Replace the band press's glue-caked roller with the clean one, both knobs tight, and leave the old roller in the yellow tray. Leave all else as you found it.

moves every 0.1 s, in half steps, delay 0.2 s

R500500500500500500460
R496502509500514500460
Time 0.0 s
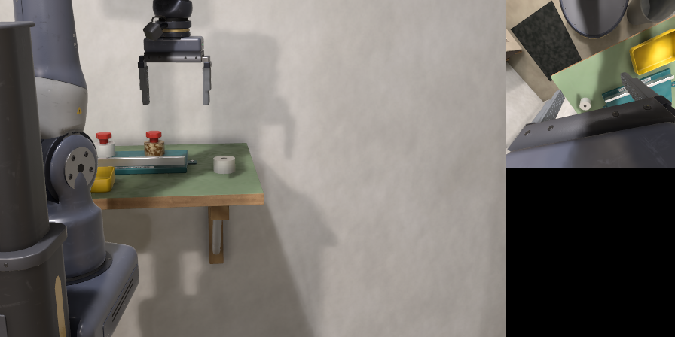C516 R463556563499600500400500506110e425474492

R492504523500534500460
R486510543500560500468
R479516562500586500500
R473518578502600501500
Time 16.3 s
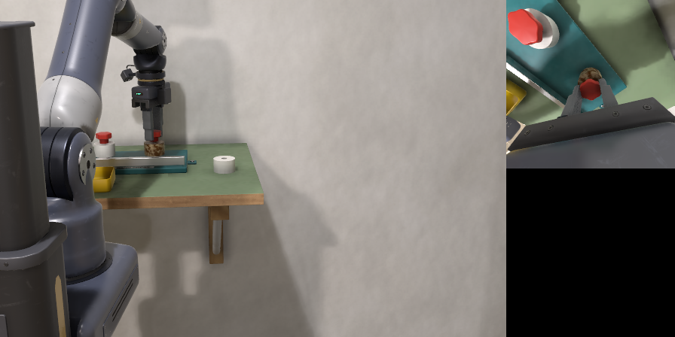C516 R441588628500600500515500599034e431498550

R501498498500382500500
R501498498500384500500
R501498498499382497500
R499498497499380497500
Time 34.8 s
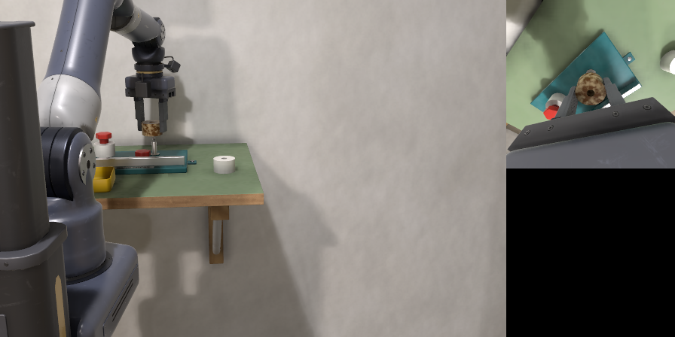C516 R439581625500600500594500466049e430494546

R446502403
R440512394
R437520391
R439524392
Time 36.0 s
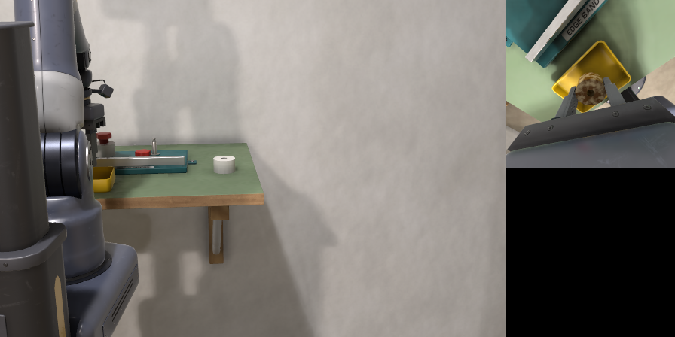C516 R410590574500600500594500466049e420476511

hold
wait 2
R502500501
hold
hold
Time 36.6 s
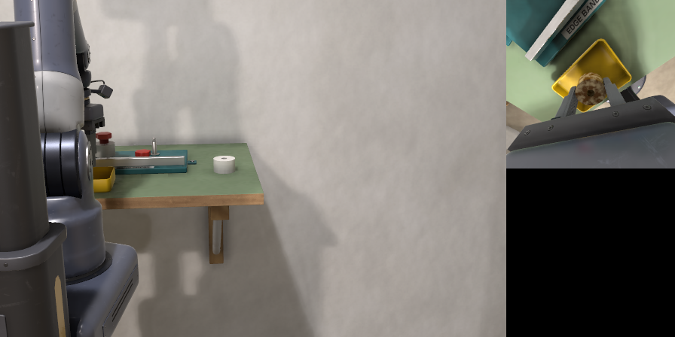C516 R410590574500600500594500466049e420477511

hold
R500518500
R500538500
R501542498
R501532498
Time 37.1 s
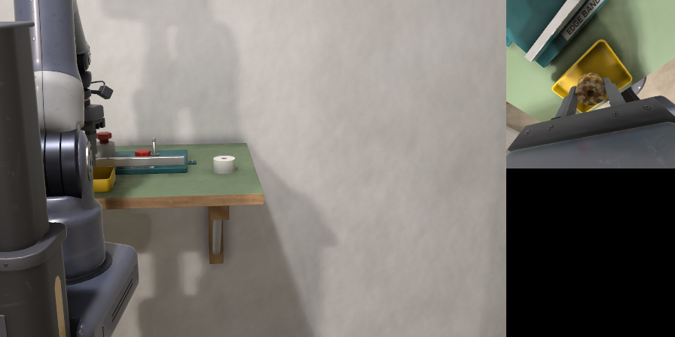C516 R409593574500600500594500466049e419477514

R501518498
hold
hold
R501498498
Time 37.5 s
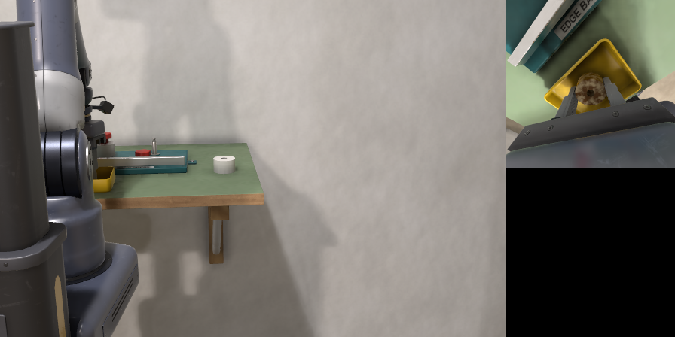C516 R409599574500600500594500466049e419478517

hold
hold
hold
R500500500500500500513
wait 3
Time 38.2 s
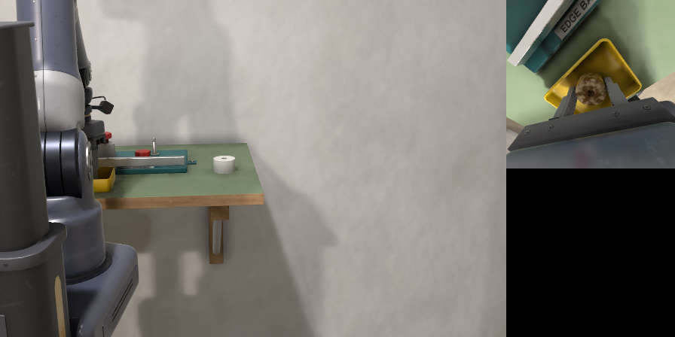C516 R409599574500600500594500466062e419479517

R503492499
R503474499
R506456499
R515446503500502500500
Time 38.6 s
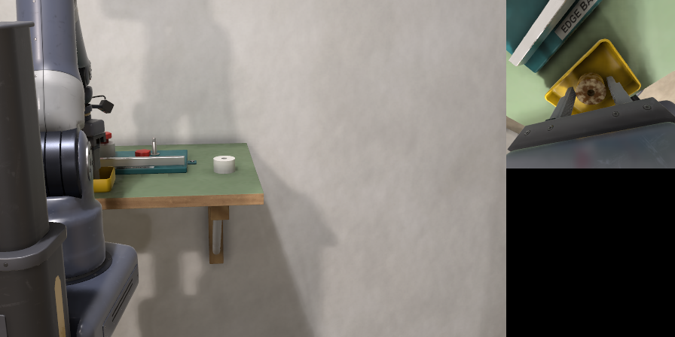C516 R410595574500600500594500466062e419478516

R535448513500506500500
R565456525500510500500
R590468534500514500500
R603482540500516500500
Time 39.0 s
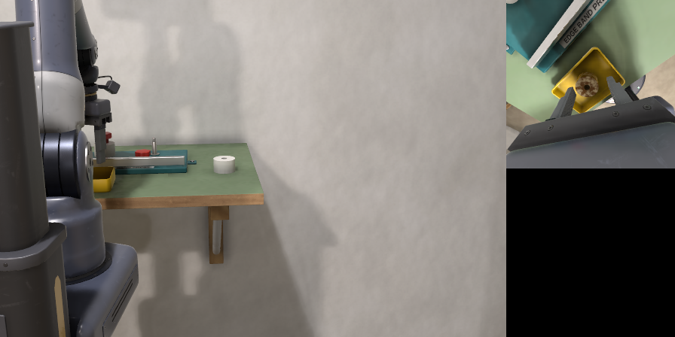C516 R417586577500600500593500462062e422476510

R612492544500518500500
R617500544501518498500
R615506543501518498500
R614510545501518498500
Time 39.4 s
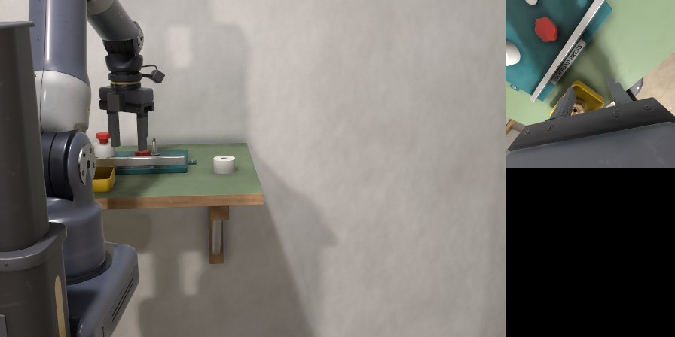C516 R440583586499600500587501451062e428478517

R612514544499518497500
R613516542498518499500
R609516542500516500500
R599516538501516498500
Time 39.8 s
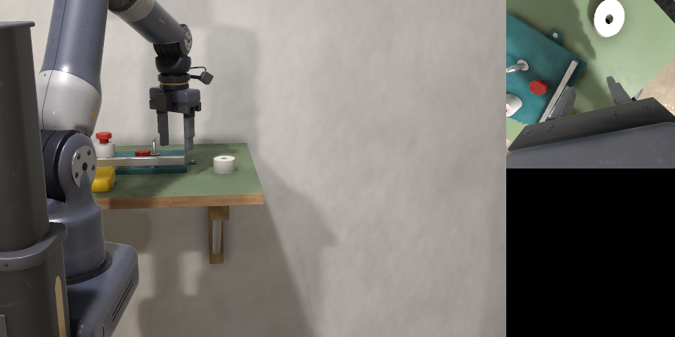C516 R465586596500600500579500439062e439485529

R584516533501514498500
R563512524501510498500
R538506515501506498500
R516502505
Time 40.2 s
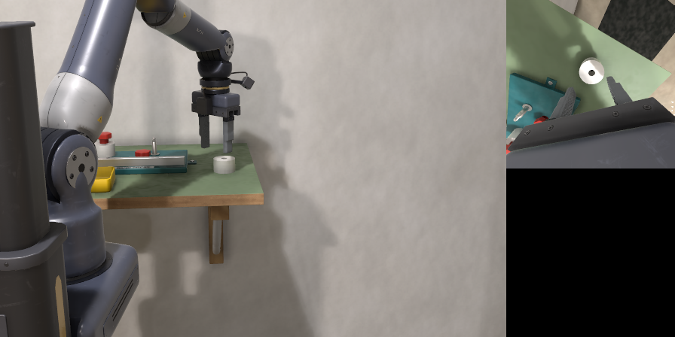C516 R484590604500600500573500431062e449492537

hold
hold
hold
hold
hold
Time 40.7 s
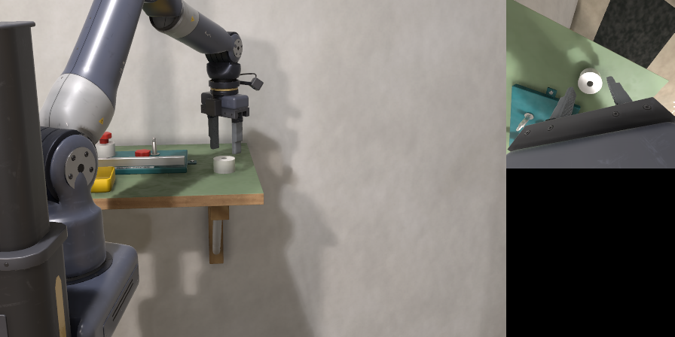C516 R485590605500600500572500431062e450493538

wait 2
R497520498
R497542498
R496548500
R498538499
R498522499
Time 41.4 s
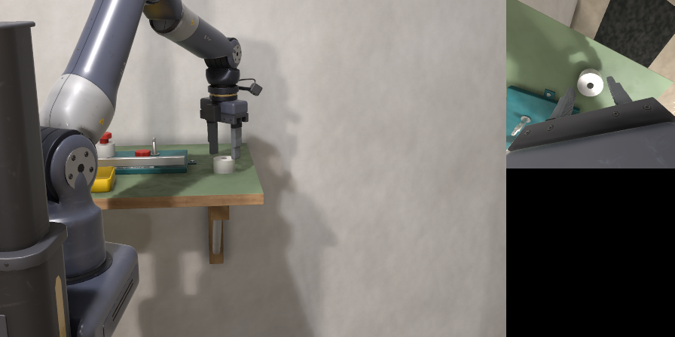C516 R485596604500600500572500431062e451495540

hold
hold
hold
R499498497500500500460
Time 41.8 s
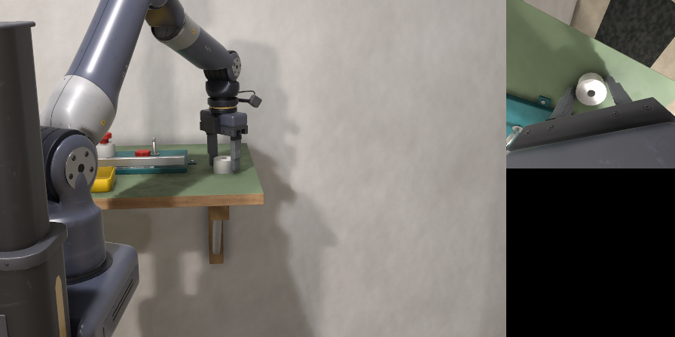C516 R484600605500600500572500431062e451496541

R499498497500500500460
R499498497500500500460
R500498500500500500460
R500498500500500500490
R501498498500500500490
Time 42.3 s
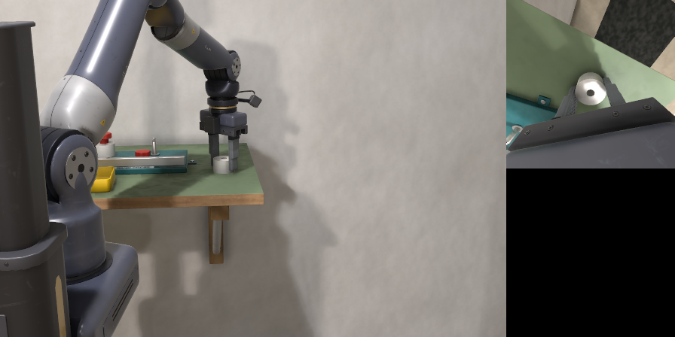C516 R484600605500600500572500431049e451496541

R498488499500500500490
R494470501
R476450511
R453438522
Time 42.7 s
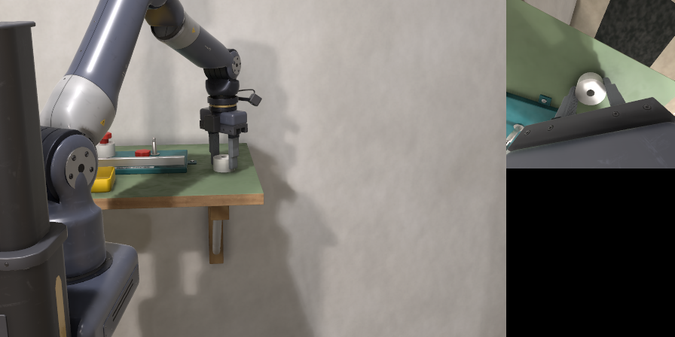C516 R484597605500600500572500431049e450495541

R430440535
R410450547
R399466554
R395478556502500501500
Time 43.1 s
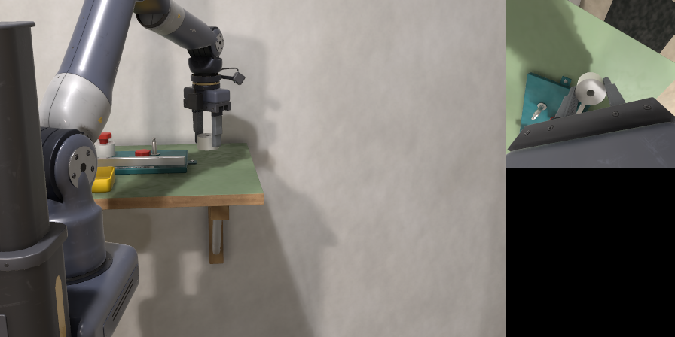C516 R470585612500600500572499431049e443492540

R400488552
R408496547
R427504539
R450510525
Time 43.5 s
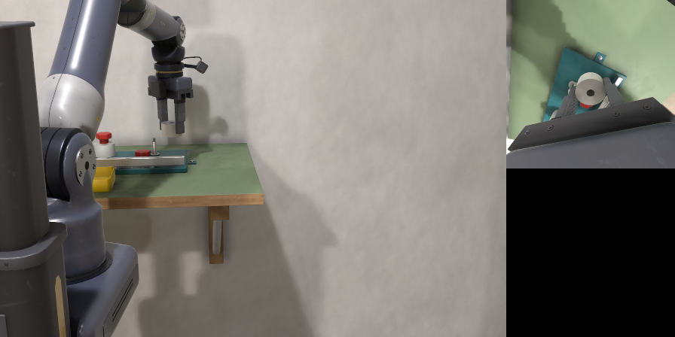C516 R448582624500600500572500431049e434495546

R472508513
R491504503
R498498499
hold
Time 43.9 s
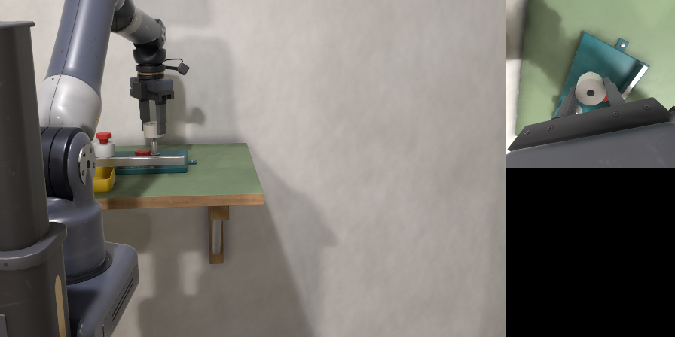C516 R441584628500600500572500431049e431497549

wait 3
R502498497
hold
hold
R501498498
hold
hold
R501504498
R499508497
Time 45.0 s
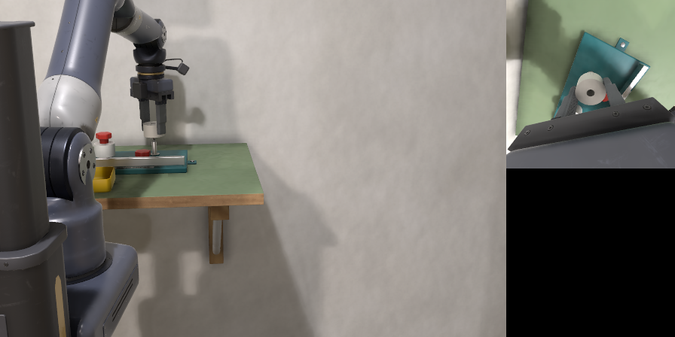C516 R441584628500600500572500431049e431497549

R499510497
R501508498
R501510498
R501510498
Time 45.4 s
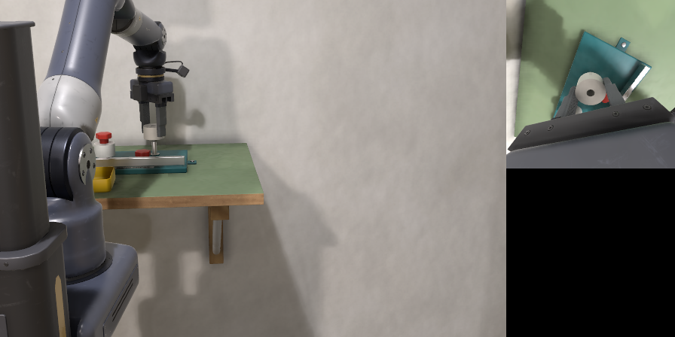C516 R441586628500600500572500431049e431497549

R499510497
R499508497
R501508498
R501510498
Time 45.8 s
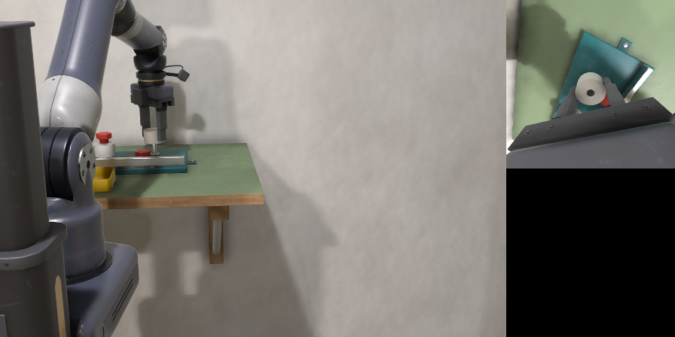C516 R441589628500600500572500431049e431498550

R501510498
R501510498
R499510497
R499510497
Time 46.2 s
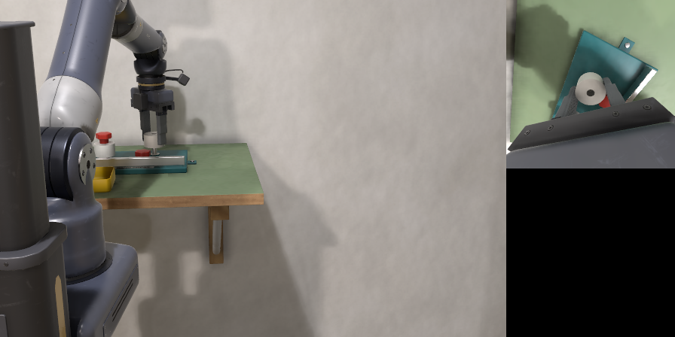C516 R441591628500600500572500431049e431499551

R501508498
R501508498
R501508498
R498510499
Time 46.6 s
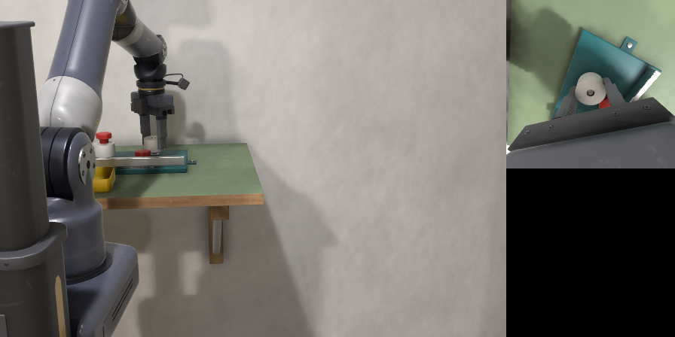C516 R441593628500600500572500431049e431500552

R499510497
R501506498
hold
hold
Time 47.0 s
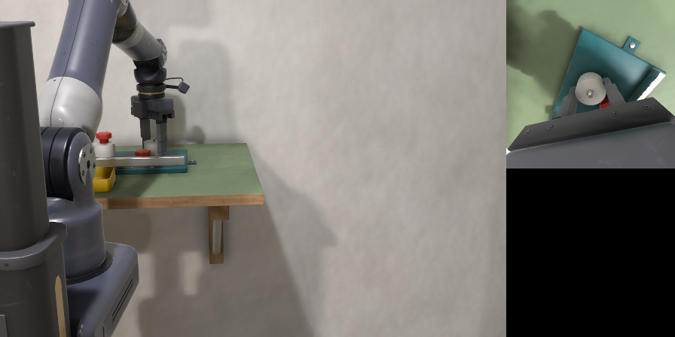C516 R441596628500600500572500431049e431500552

R501498498
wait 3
R501498498500500500512
hold
hold
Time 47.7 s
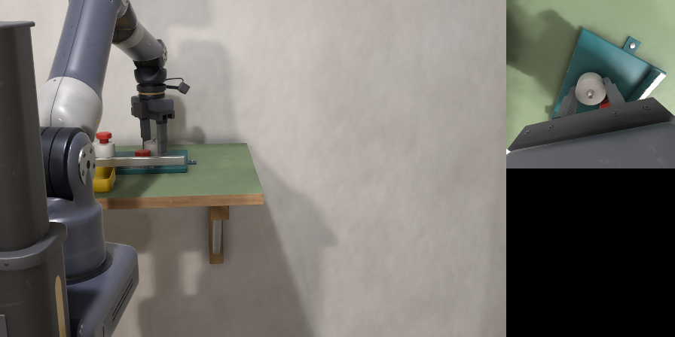C516 R441596628500600500572500431053e431500552

hold
R499496497
R499480497
R500464496
R497454486500494500500
